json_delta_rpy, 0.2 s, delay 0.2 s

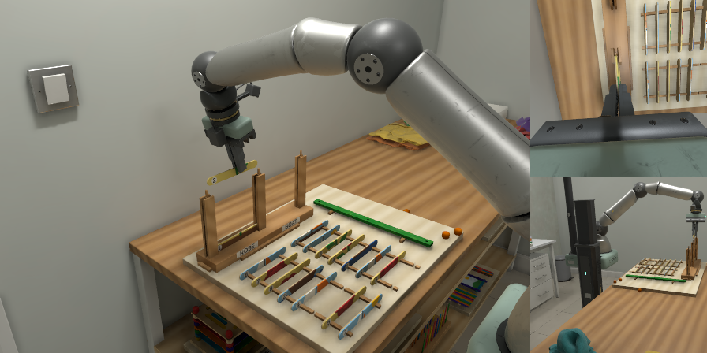R 78 -638 231, -27 0 -96, -2 100 0, 3. Base. Camera 667 26 593, -65 -64 -40, -70 72 -2

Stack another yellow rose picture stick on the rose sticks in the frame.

{"arm": {"position": {"x": 0.1, "y": -0.1, "z": -29.8}, "grip": 0.00}}
